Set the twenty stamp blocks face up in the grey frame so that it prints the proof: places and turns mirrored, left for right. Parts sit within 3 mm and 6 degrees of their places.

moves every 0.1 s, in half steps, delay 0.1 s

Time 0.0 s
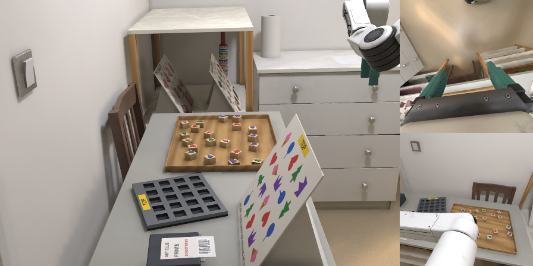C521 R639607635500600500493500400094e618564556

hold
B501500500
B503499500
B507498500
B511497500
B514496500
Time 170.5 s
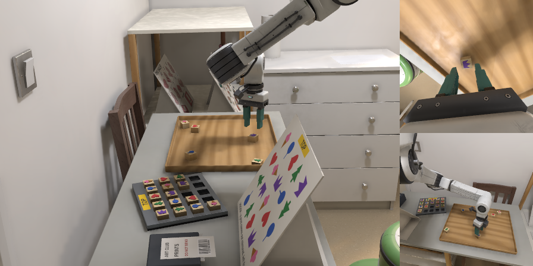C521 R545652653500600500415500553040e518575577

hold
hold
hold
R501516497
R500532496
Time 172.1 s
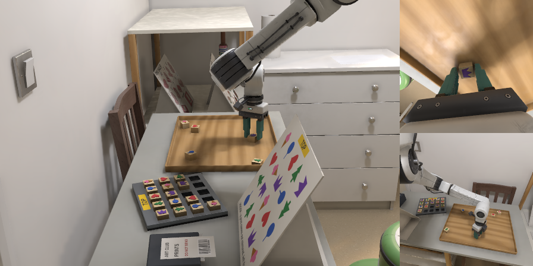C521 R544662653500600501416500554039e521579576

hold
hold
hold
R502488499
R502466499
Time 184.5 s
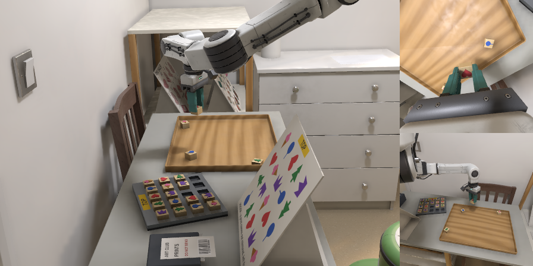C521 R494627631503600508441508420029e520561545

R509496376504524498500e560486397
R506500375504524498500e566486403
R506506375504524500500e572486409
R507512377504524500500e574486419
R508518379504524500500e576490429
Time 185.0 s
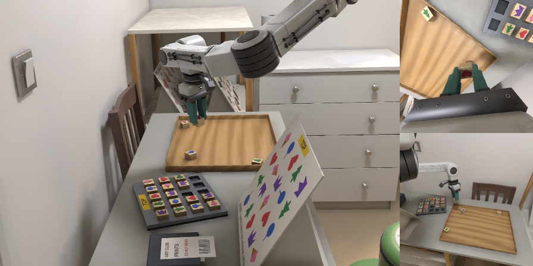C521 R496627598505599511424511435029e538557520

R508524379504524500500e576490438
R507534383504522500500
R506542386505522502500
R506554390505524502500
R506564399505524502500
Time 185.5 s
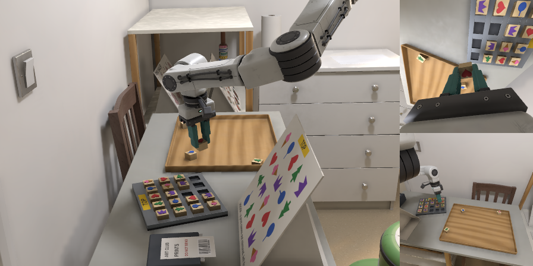C521 R497636566507599515412513454029e557558507

R504566426505524502500e531520495
R503562453503524503500
R501548478502518504500
R500534491501510502500
R501516497
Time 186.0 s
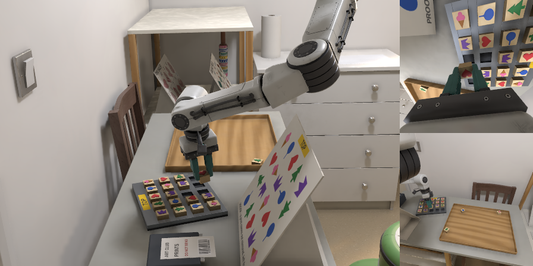C521 R498652551509598517405513472029e562563508

hold
hold
hold
hold
R500512500502500499500
R499526498
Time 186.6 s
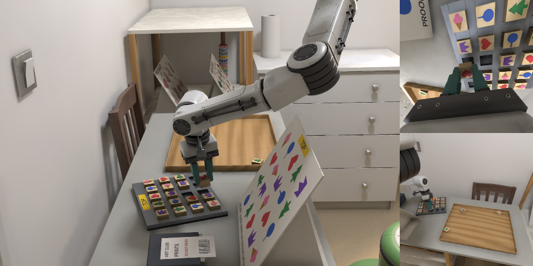C521 R498653551509598517405513472029e562564508

R500526500
R500516500
R499508498
R498504496
R496502495497502503500
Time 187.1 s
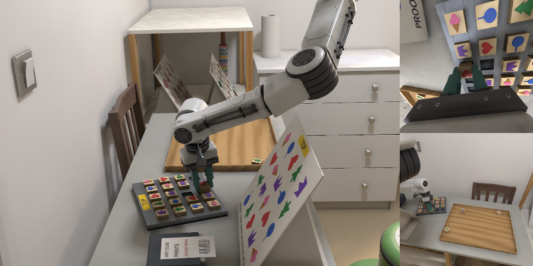C521 R498658551509598518405514473029e562567510

R496502495493500505500
R499504498488500507500
R502506499483500510500
R502506499480500509500e488484497
R503508501482500508500
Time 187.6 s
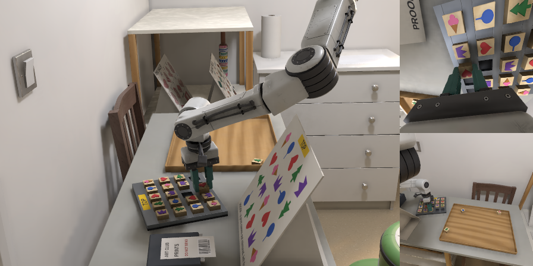C521 R498659551503600508404505472029e560565509

R503508501489500505500
R503508501
R502506499
hold
hold
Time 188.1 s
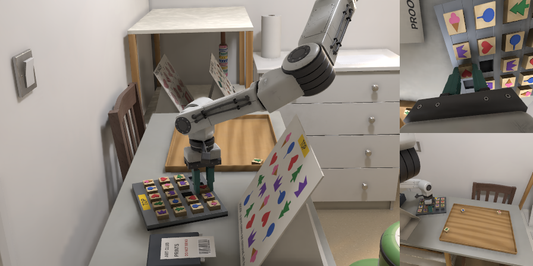C521 R498661551500600502404500472029e559565509

R502500499498500501511
hold
hold
hold
hold
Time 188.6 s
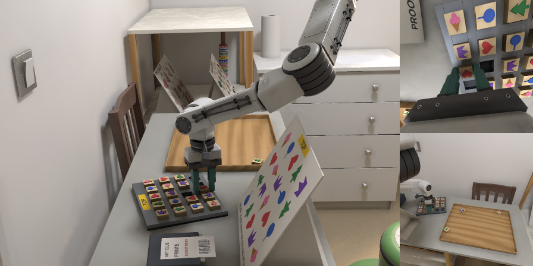C521 R498661551500600501404500472040e560565509

hold
R498496501
R500478500500506500500
R503456503500512500500
R512436512500518500500
R522422525500522500500
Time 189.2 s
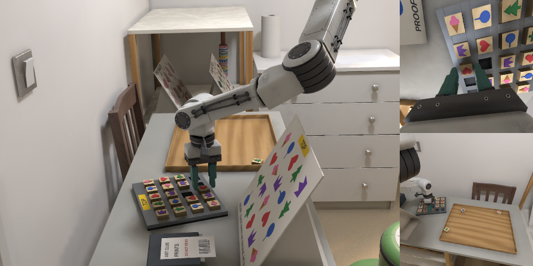C521 R499655551500600501403500478040e560560507

R539420544500526500500e499448478
R554428559500526500500
R566442571499526498500
R573454577499526498500
R577470580502526499500
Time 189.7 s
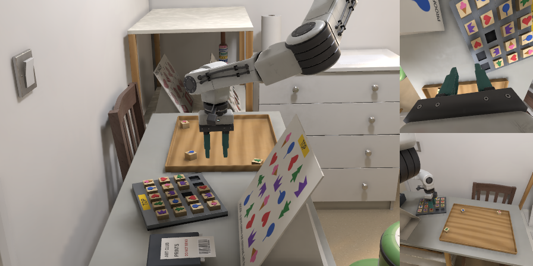C521 R512636566499600500400499501040e559550503

R578484583502526499500
R578502583499526498500
R577518584499526498500
R573540577500526500500
R566556569500526500500
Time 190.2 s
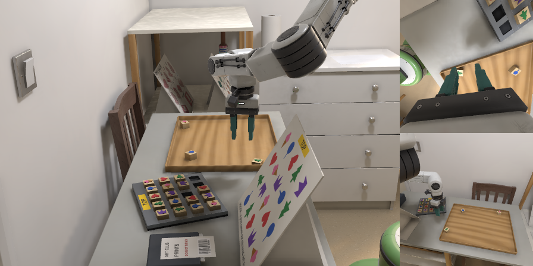C521 R533636588500600500403500525040e550558511

R549562553500526500500
R533562536500526500500
R517548519500518500500
R508532508499510498500
R503516501
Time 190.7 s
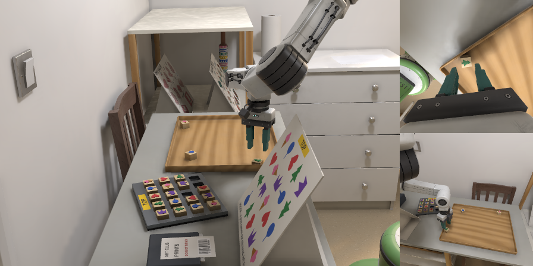C521 R543651598500600500410500544040e545567519

R500506500500502500500
hold
R500498500
hold
hold
hold
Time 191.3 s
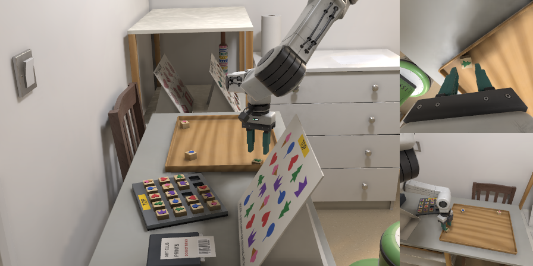C521 R543652598500600500411500545040e545567519

R501516502
R501532502
R501538502
R500534500
R500524500
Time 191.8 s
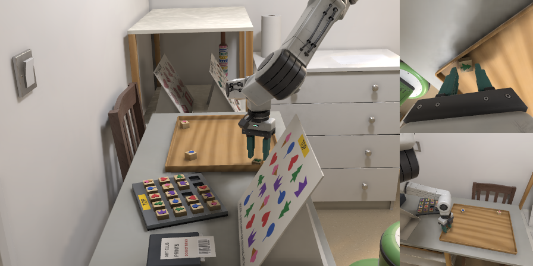C521 R543660598500600500411500545040e546570521

R500514500
hold
hold
R501500502
hold
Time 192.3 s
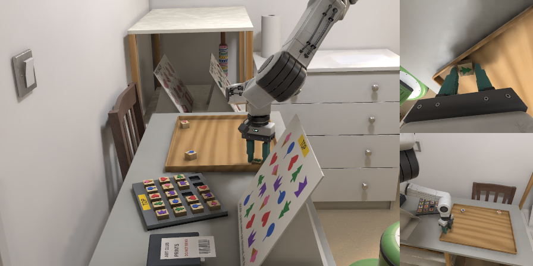C521 R543662598500600500411500545040e546571522

hold
hold
R500498500500498500460
hold
hold
R500500500
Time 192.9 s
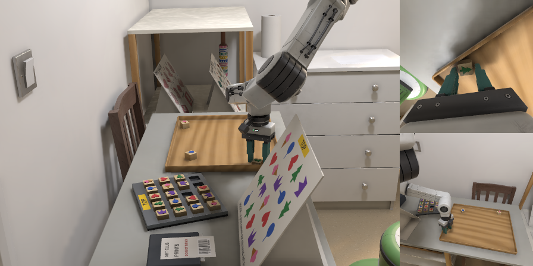C521 R543661598500600500411500545035e546571522

hold
hold
R500488500
R500468500
R497444497502494499500
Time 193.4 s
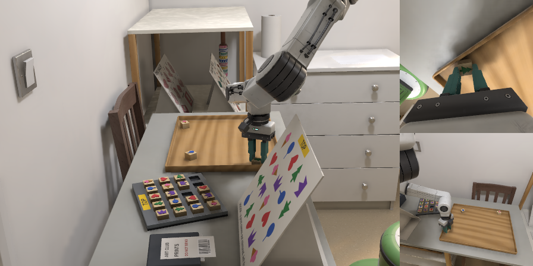C521 R543658598500600500411500545029e546570521

R490426491505484498500
R474416481505476498500
R454418466505472496500e524452456
R436430454507472495500e530452458
R424444446507472495500
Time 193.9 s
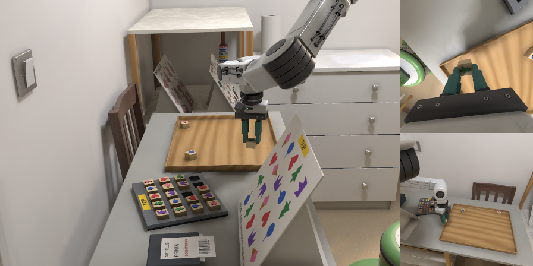C521 R533638592503600505403501525029e551559511

R417462440507472495500
R411480437504472494500
R410498435504472494500
R411514437505472496500
R416532439505472496500
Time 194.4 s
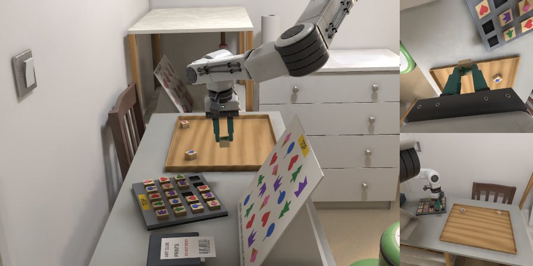C521 R510634575506599511400506500029e555553506

R423550444504472494500
R436562454504472494500
R453566468504472494500
R472558482502476495500
R488542492501486497500
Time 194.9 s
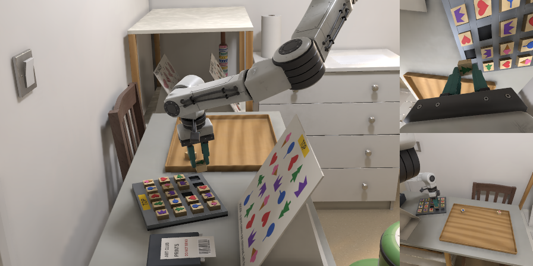C521 R495649565509598517404513475029e554563511

R497524497500494500500
R500510500500498500500
hold
hold
hold
hold
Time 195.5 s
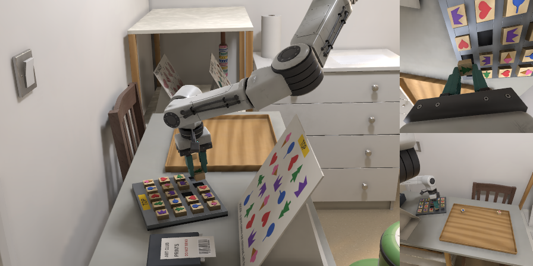C521 R494653564509598517405514473029e554565512

R501514502e497502503
R501528502e497510508
R499528503503498501500e500514509
R498518501e502510505
R498508496500500500500e501504502
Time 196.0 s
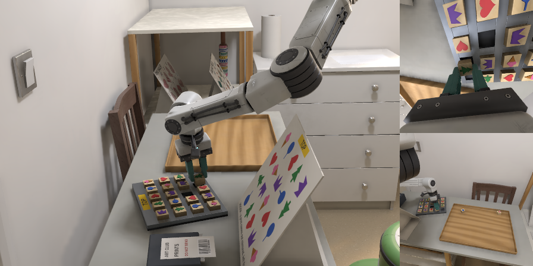C521 R494658565509598518405514472029e554567514

R498504495
R498502495496500502500
R498502495493500505500
R499504498488500507500
R500506500483500510500
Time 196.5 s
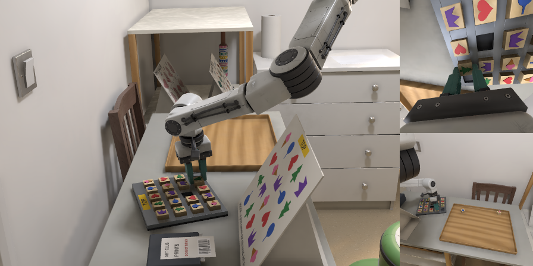C521 R494659564506599513405510472029e553567514

R501508502481500511500
R502508504482500508500
R502508504489500505500
R503508503
hold
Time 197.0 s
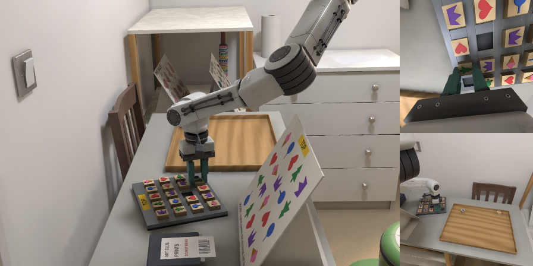C521 R494661564500600501404500471029e550566515

hold
R501502502500500500511
hold
hold
hold
hold
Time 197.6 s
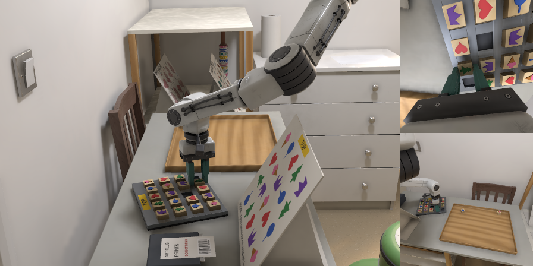C521 R494661564499600501404500471040e550566515

hold
R502488499500496500500
R502468499500492500500
R499446507500488500500
R497428523500486500500e487466490
